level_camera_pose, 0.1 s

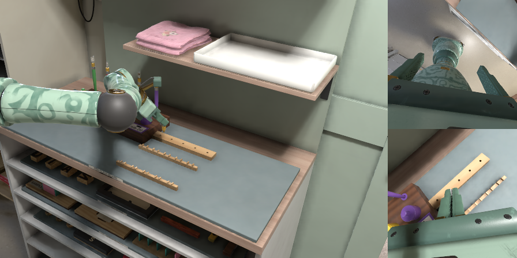R -70 630 1079, 60 74 30, 46 -1 -89, 3. L -672 396 1065, 0 100 0, 99 0 -11, 110. Base. Camera 1609, 2 52 85, 100 -5 0
R482657520560574530546499411003 L332599516500600500599500489110 B500500500

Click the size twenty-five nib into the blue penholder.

R471651522560573531547499412000
